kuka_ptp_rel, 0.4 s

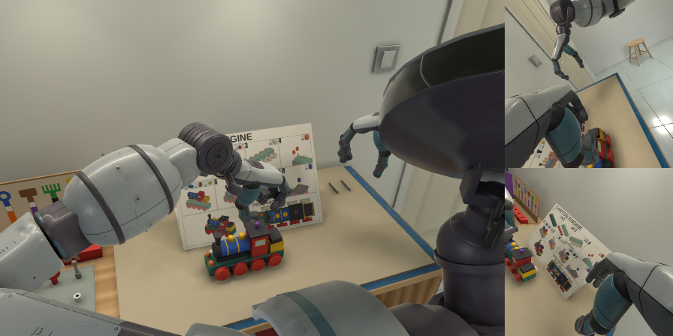R joints 103 68 -64 123 75 -69 34, 657 -238 254, -2 7 -100, 92 39 0, 76, tips 22 10 153, 34 106 155, 9 106 155. L joints 106 55 -73 125 92 -58 -7, 583 60 218, 2 -7 -100, -27 96 -8, 16, tips 24 -32 133, 26 -84 135, 9 -54 93. Torso joints 419. Base. Camera -66 326 822, 78 -28 -56, -33 -94 2

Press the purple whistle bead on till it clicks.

R: PTP_REL {A1 -0.44, A2 0.09, A3 -0.22, A4 -0.16, A5 -0.15, A6 0.42, A7 -0.16}
R: GRIP(76.5)
L: PTP_REL {A1 -1.53, A2 10.09, A3 3.12, A4 0.42, A5 8.94, A6 -1.27, A7 -10.82}
L: GRIP(39.8)
L: SET_thumb({thumb_x -4.2, thumb_y 13.4, thumb_z 14.7})
L: SET_index({index_x -3.3, index_y -14.1, index_z 15.0})
SET_torso({t1 2.8})
